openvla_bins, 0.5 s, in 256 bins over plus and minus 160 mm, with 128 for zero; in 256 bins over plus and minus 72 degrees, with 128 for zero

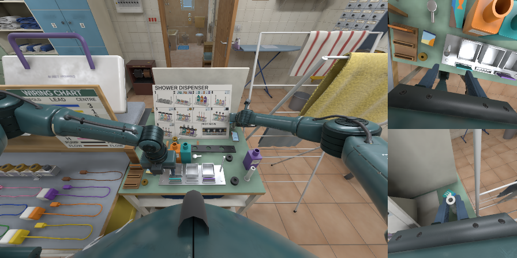R 252 -62 775, 10 -6 99, 99 10 -10, 16. L -118 171 510, 0 69 73, 100 0 1, 62. Base. Head 0 44. Camera 564, 0 -72 -69

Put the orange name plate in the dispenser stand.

128 128 128 128 128 128 27 36 108 151 140 127 128 144 128 128 128 128 128
